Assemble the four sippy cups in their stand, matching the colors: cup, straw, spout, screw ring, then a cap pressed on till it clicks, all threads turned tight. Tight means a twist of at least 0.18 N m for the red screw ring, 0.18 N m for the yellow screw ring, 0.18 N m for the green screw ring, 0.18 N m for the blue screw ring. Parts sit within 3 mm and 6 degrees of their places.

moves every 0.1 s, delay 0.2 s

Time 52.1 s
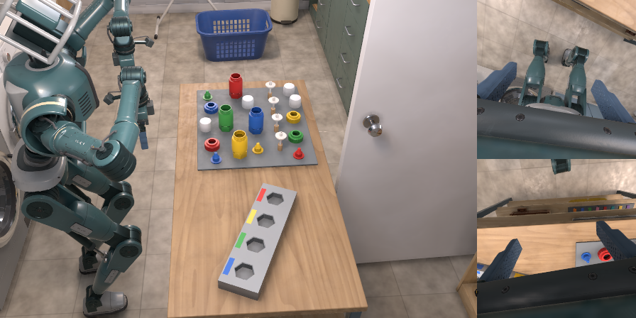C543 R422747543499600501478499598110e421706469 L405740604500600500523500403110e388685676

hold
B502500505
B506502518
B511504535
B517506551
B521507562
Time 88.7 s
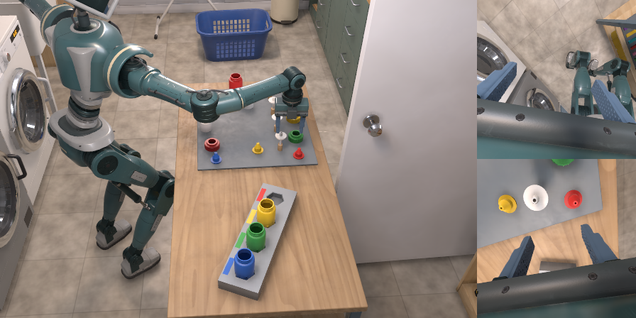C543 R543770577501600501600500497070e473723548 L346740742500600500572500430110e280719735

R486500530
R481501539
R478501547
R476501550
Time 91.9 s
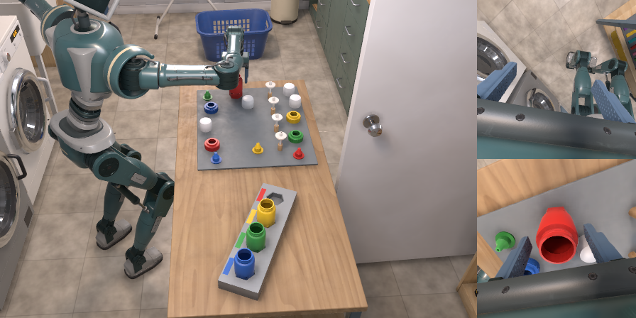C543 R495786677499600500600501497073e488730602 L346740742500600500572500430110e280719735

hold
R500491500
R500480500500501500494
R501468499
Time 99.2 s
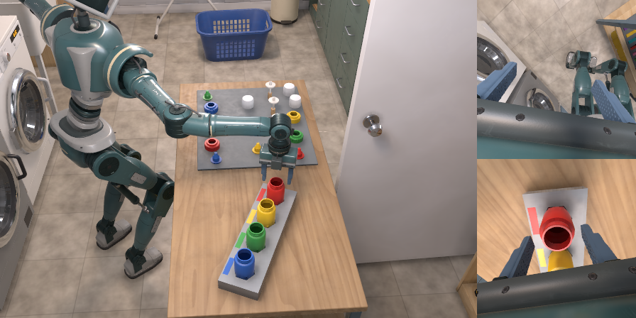C543 R529774522501600502598499478070e454723530 L346740742500600500572500430110e280719735

R502500553
R502502555e508502505
R502502556e512503508
R502503556e513502510
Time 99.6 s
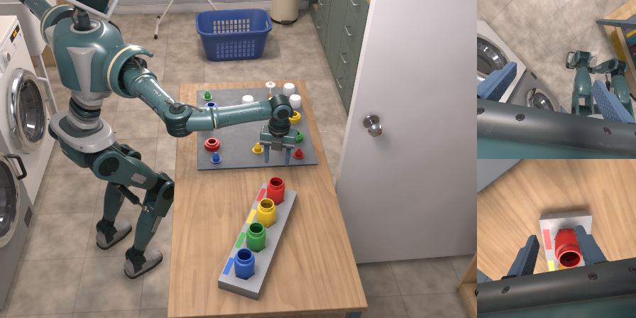C543 R530771540501600500598499478050e455722531 L346740742500600500572500430110e280719735

R501503556e515501513
R501504555
R502503555
R502503556501500499500
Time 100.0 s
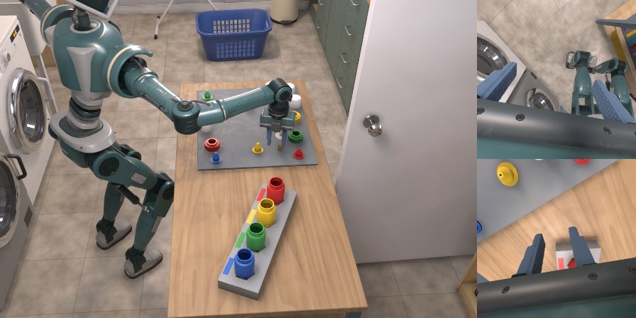C543 R530772564500600500598500478037e461723535 L346740742500600500572500430110e280719735

R502503556
R502504555
R502504555500500500500
R502503555
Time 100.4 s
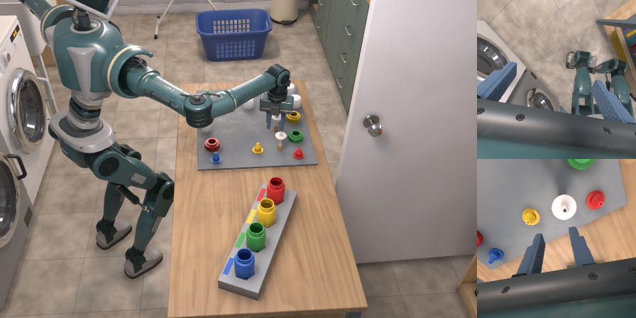C543 R531773587501600501598500478037e469723544 L346740742500600500572500430110e280719735

R501503555e522500535
R501503555e520499537
R502503555e519499540
R502504555e517500542
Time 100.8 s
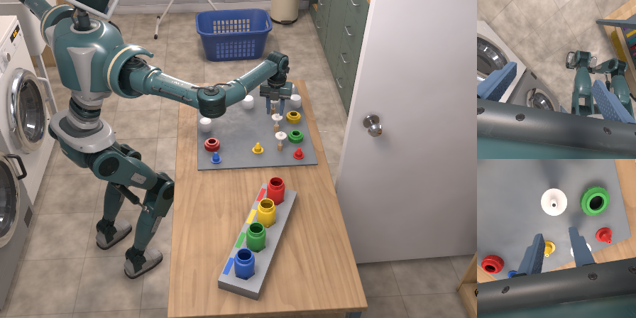C543 R532774611500600500598500478037e479724557 L346740742500600500572500430110e280718735

R501503551
R501503543500500500500
R501503532
R501503522
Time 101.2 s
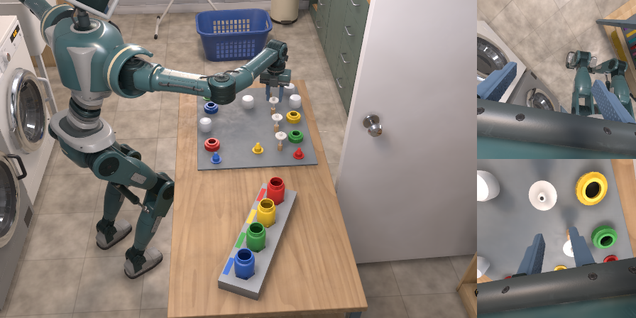C543 R532775634500600500598500478037e486723574 L346740742500600500572500430110e280719735

R500502512
hold
R500500500
hold
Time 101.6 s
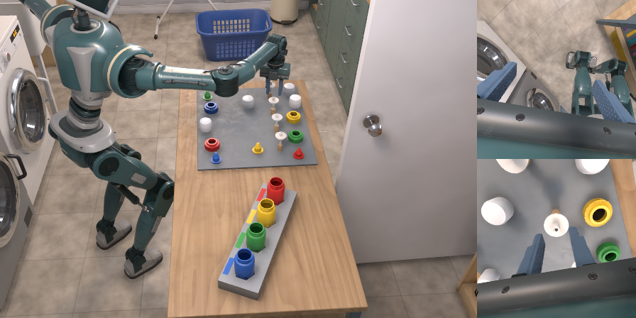C543 R533776644500600500598500478037e487724584 L346740742500600500572500430110e280719735

hold
R501509500
R501517500500500500483
R501519499
R501514499500500500473
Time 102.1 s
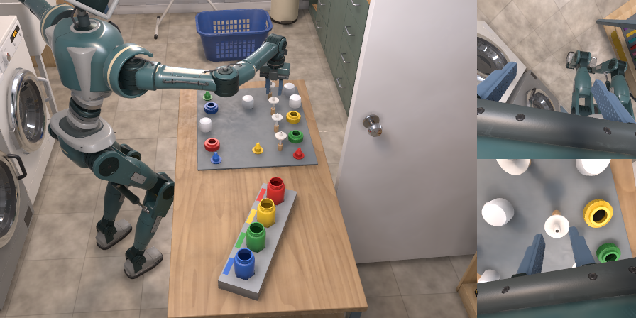C543 R533777644500600500598500478037e487724584 L346740742500600500572500430110e280719735

hold
hold
hold
R500491500500500500497
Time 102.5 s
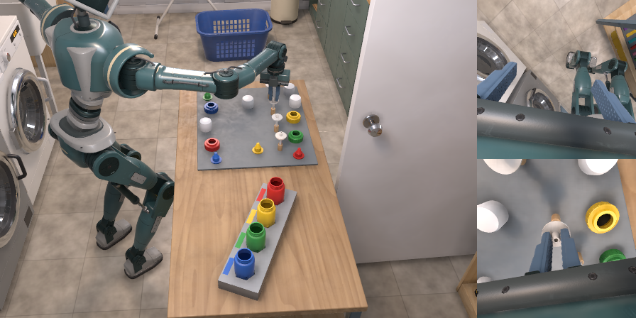C543 R533784644500600500598500478012e487726584 L346740742500600500572500430110e280719735

R501480500
R501467499
R500459496
R500457484
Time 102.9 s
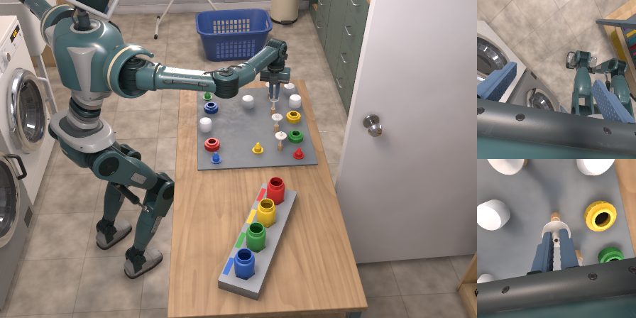C543 R533780644500600500598500478011e487725584 L346740742500600500572500430110e280719735

R499460471
R499468459
R499478452
R499488447
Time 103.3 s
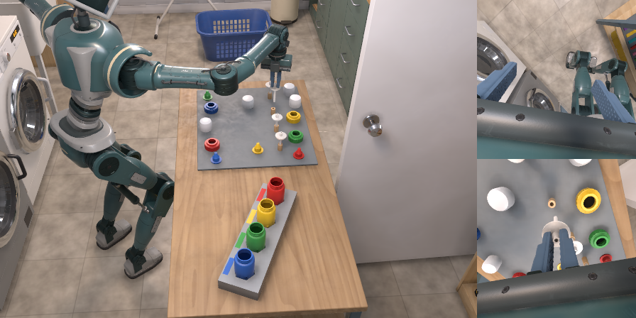C543 R533763637500600500598500478011e487720579 L346740742500600500572500430110e280719735

R498494445
R499496444
R499496444
R499496445
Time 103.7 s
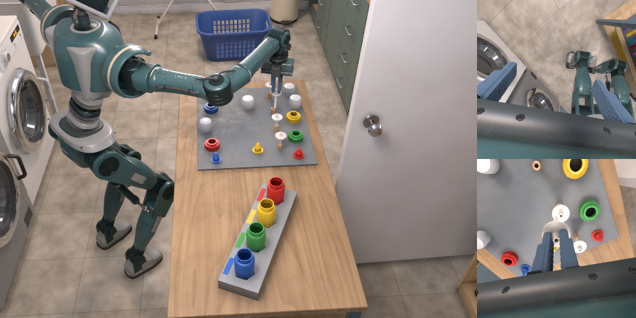C543 R532756616500600500598500478011e481719563 L346740742500600500572500430110e280719735

R498497445
R498497445
R499497444
R499496444499501501500
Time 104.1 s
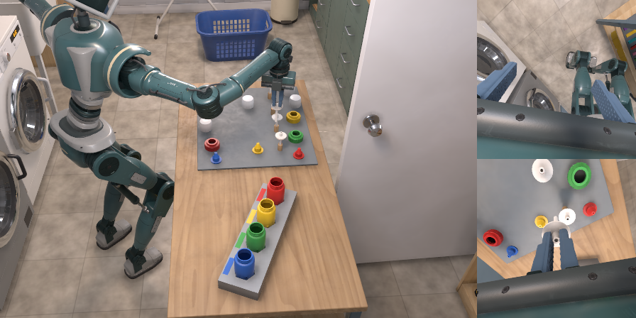C543 R532755592500600501598500479011e473721549 L346740742500600500572500430110e280719735

R498496445
R498496445
R499497444
R499497444e489504489
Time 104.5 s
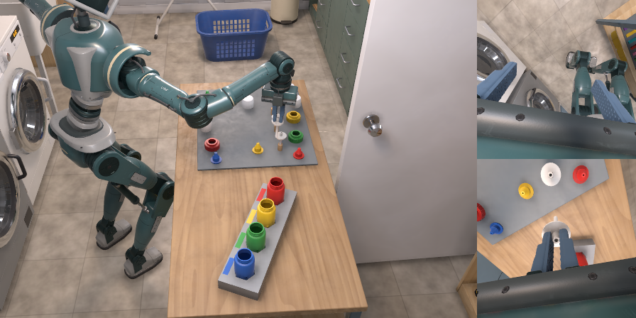C543 R531753569500600500598500478011e466722540 L346740742500600500572500430110e280719735

R499497445e492504492
R498497446e495503494
R498498446e497500497
R499501452
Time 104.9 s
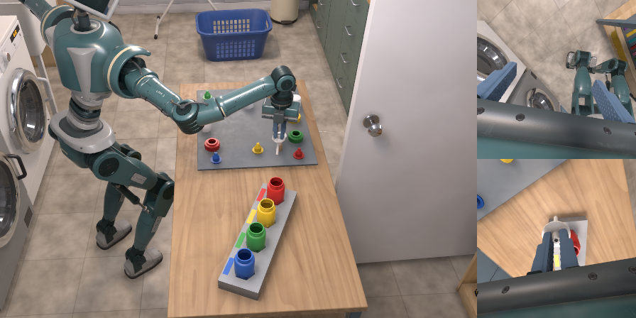C543 R531752545500600500598500478011e461723535 L346740742500600500572500430110e280719735

R499504461
R499505474
R500504484499500501500
R501502492
